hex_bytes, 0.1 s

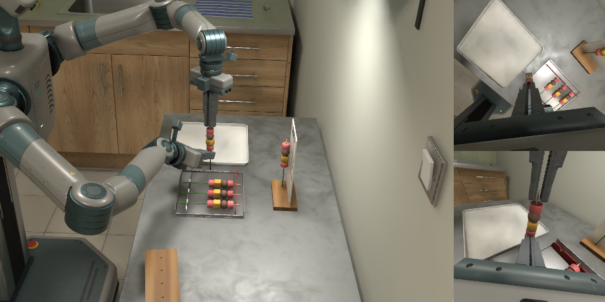R -25 945 1548, 56 44 71, 79 0 -62, 2. L -26 829 1546, 0 100 -1, 79 0 -62, 7. Base. Camera 1005, 2 51 86, 100 -3 0

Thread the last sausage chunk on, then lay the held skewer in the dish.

800800800800800800FFF89880B7F78088027FEB04800800800
